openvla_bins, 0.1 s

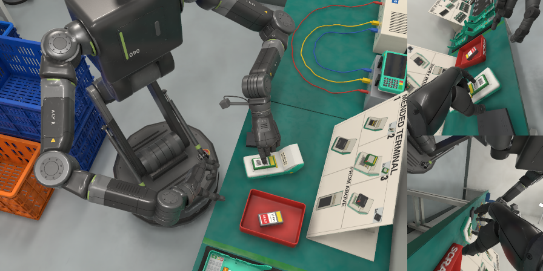R 42 140 1179, 82 17 54, -18 -83 53, 90, tips 15 -6 124, 24 100 125, 6 99 125, -10 40 66, -21 39 59. L 185 48 1251, 15 54 83, -15 -82 55, 41, tips 15 -9 125, 16 -87 126, 6 -43 74, -10 -40 66, -22 -39 59. Base. Camera 1140, -4 -54 -84

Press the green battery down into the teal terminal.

128 128 128 128 128 128 242 128 128 128 128 128 128 128 128 128 128 128 128 128 128 128 127 119 129 129 138 130 120 128 128 128 127 130 128 128 128 128 128 128 128 128 128 128 128 128 128
